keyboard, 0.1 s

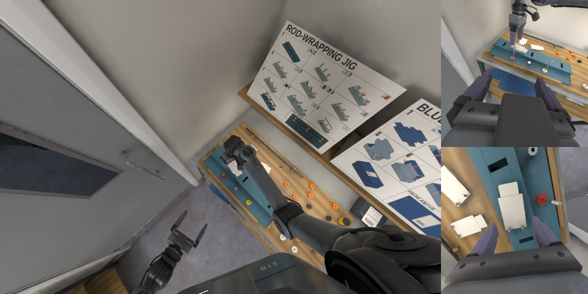R 65 860 249, 5 100 -8, -84 0 -55, 73. L -112 755 -49, 47 42 78, 86 0 -51, 94. Base. Camera 956, 0 93 36, 100 0 0

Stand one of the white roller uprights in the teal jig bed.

R> a2 f4 w2 k2 l2
